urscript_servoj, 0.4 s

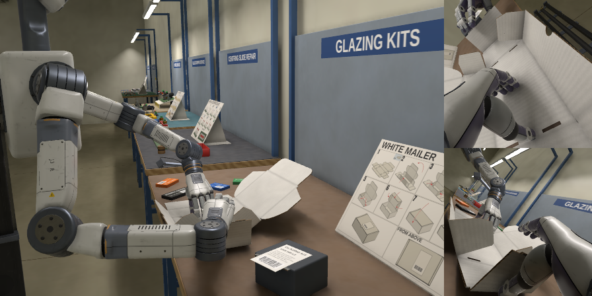R joints -15 26 30 89 117 -82 -92, 396 -351 76, 45 62 -65, 37 53 76, 96, tips 13 -14 122, 21 105 124, 4 107 125, -13 107 121, -28 103 103. L joints 66 11 -99 78 95 -42 -44, 452 -115 16, 1 -2 -100, 19 98 -1, 82, tips 15 2 124, 21 -94 125, 4 -95 125, -12 -96 122, -28 -96 107. Torso joints 807. Base. Camera -102 -1285 480, 48 86 -18, 87 -49 -3
servoj([-0.2671, 0.4529, 0.5173, 1.5468, 2.0366, -1.4233, -1.6093]) # right
rq_move(0) # right
set_thumb([0.013, -0.014, 0.122]) # right
set_index([0.021, 0.105, 0.124]) # right
set_middle([0.004, 0.107, 0.125]) # right
set_ring([-0.013, 0.107, 0.121]) # right
set_little([-0.028, 0.103, 0.103]) # right
servoj([1.1573, 0.1875, -1.7256, 1.3620, 1.6518, -0.7262, -0.7610]) # left
rq_move(38) # left
set_thumb([0.015, 0.002, 0.124]) # left
set_index([0.021, -0.094, 0.125]) # left
set_middle([0.004, -0.095, 0.125]) # left
set_ring([-0.012, -0.096, 0.122]) # left
set_little([-0.028, -0.096, 0.107]) # left
set_torso([0.807])
set_base([0.000, 0.000, 0.0000])

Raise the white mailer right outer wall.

servoj([-0.2835, 0.4679, 0.5067, 1.6572, 2.0447, -1.3588, -1.5161]) # right
set_thumb([0.017, -0.009, 0.123]) # right
set_index([0.021, 0.106, 0.124]) # right
set_ring([-0.013, 0.107, 0.122]) # right
set_little([-0.028, 0.104, 0.103]) # right
servoj([1.1236, 0.1650, -1.7333, 1.3022, 1.6652, -0.7303, -0.8025]) # left
rq_move(79) # left
set_thumb([0.016, -0.013, 0.125]) # left
set_middle([0.003, -0.104, 0.127]) # left
set_little([-0.028, -0.096, 0.106]) # left
set_torso([0.804])
set_base([0.000, 0.000, 0.0007])
